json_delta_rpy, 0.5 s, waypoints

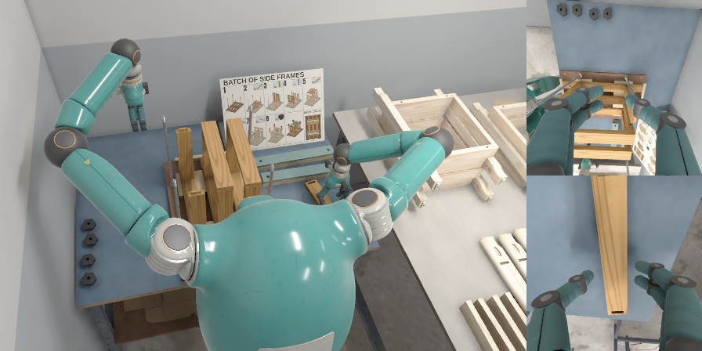R 363 -341 72, -1 0 -100, 19 -98 0, 58, tips 0 -38 146, 12 37 147, -12 37 146. L 508 278 422, 0 0 -100, 100 1 0, 30, tips 0 24 145, 12 -23 147, -12 -23 147. Base. Camera -523 226 1360, 62 -21 -76, -25 -97 7

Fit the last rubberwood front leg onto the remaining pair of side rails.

{"right": {"position": {"x": 0.3, "y": -0.9, "z": -49.9}, "rotation": {"roll": 0.0, "pitch": -0.3, "yaw": 0.0}, "grip": 0.42, "thumb": {"thumb_x": 0.0, "thumb_y": 4.0, "thumb_z": 0.0}, "index": {"index_x": 0.0, "index_y": -4.0, "index_z": 0.0}, "middle": {"middle_x": 0.0, "middle_y": -4.0, "middle_z": 0.0}}, "left": {"position": {"x": 0.1, "y": -0.1, "z": -0.3}, "thumb": {"thumb_x": 0.0, "thumb_y": 0.3, "thumb_z": 0.0}, "index": {"index_x": 0.0, "index_y": -0.1, "index_z": -0.1}, "middle": {"middle_x": 0.0, "middle_y": -0.6, "middle_z": 0.0}}, "base": {"forward": -0.1, "left": 0.0, "turn_left": 0.0}}
